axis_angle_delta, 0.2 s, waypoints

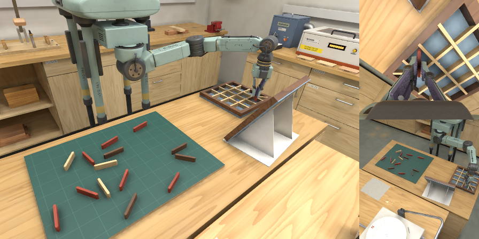R 605 501 69, -1 0 -100, -68 -73 0, 7. Base. Camera 1146 -441 548, -65 53 -55, 61 79 4

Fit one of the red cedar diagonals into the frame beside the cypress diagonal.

position: 0.1 0.0 -0.2; rotation: -0.53 -0.46 -0.71 0.7; gripper: 0.0
base: 0.0 0.0 0.0
